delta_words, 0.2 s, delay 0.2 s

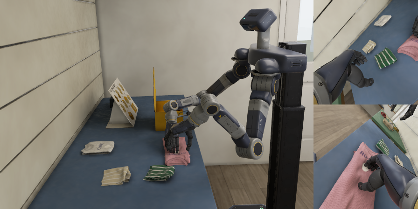R 71 709 1522, 0 100 -5, 0 -5 -100, 58, tips 15 11 124, 21 84 126, 4 84 125, -13 82 121, -28 83 109. L 71 542 1181, -8 100 3, 96 9 -28, 59, tips 15 -10 124, 21 -84 125, 4 -84 125, -12 -85 121, -28 -87 109. Base. Camera 728, -1 29 96, 100 4 0

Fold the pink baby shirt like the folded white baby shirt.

R right 1 down 4 near 5 tipnear 1 close 26t501517498i500489499m500491499r500492500l500493500 L right 0 open 1t500500500i500501500m500500500r500499500l500500500
